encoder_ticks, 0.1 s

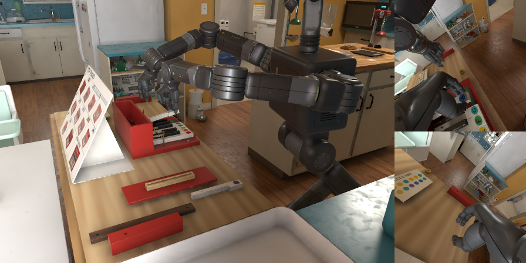R joints 117 47 -125 84 72 -86 111, 561 -419 953, 0 0 -100, 26 -96 0, 30, tips 16 24 124, 24 69 125, 6 69 126, -10 40 66, -21 39 60. L joints 101 -6 -98 67 110 -49 -5, 455 -220 962, -12 -2 -99, -26 97 1, 19, tips 14 -30 124, 22 -63 126, 3 -65 127, -10 -40 67, -21 -39 59. Torso joints 262. Base. Camera 617 968 1416, -19 -89 -42, -98 21 1
3376,2579,630,3000,2870,1066,3307,30,16,24,124,24,69,125,6,69,126,-10,40,66,-21,39,60,3198,1985,935,2812,3303,1491,1990,19,14,-30,124,22,-63,126,3,-65,127,-10,-40,67,-21,-39,59,262,0,0,2048

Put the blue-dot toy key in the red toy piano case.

3376,2579,630,3000,2870,1066,3307,30,15,24,124,24,69,125,6,69,126,-10,40,66,-21,39,60,3202,1992,927,2829,3290,1508,2007,4,16,-50,118,20,-51,122,3,-58,125,-10,-40,67,-21,-39,59,262,0,0,2048
